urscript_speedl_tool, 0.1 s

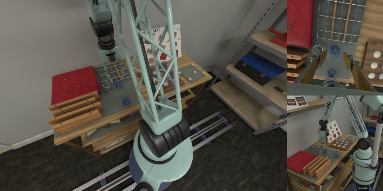R -200 561 577, 0 100 0, 90 0 44, 72. Base. Head -58 54. Camera 687, 0 81 59, 100 0 0

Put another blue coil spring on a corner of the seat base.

speedl(in_tool([0.000, 0.000, 0.000, 0.00, 0.00, 0.00]), a=5)
rq_move(150)
set_base([0.000, 0.000, 0.00])
set_head([0.00, 0.00])
